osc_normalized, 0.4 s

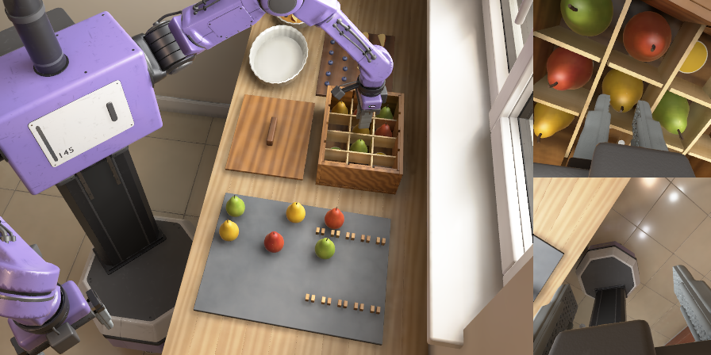R 553 -207 399, 0 0 -100, 0 -100 0, 94. L 327 653 90, 0 0 -100, 84 -54 0, 24. Base. Camera 929 -111 1205, -45 33 -83, 60 80 -1

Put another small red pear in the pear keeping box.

[0.000, 0.000, 0.000, 0.000, 0.000, 0.000, -1.00, 0.069, -0.204, 0.301, 0.011, 0.009, -0.083, 0.48, 0.000, 0.000, 0.000]
